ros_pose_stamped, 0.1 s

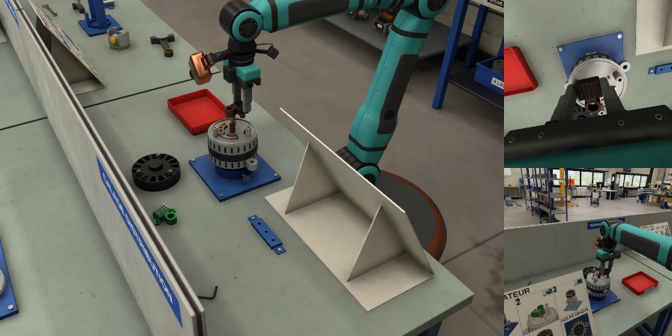R 454 58 203, 0 0 -100, -25 97 0, 39. Base. Camera 765 1187 894, -23 -76 -61, -96 29 -1
pose: {position: {x: 0.4541, y: 0.0580, z: 0.2035}, orientation: {x: -0.126, y: 0.992, z: 0.001, w: 0.001}}
gripper: {position: 0.0390}
base: {forward: 0.0000, left: 0.0000, turn_left: 0.000}

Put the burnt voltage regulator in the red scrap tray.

pose: {position: {x: 0.4584, y: 0.0204, z: 0.2145}, orientation: {x: -0.156, y: 0.988, z: 0.001, w: 0.001}}
gripper: {position: 0.0291}
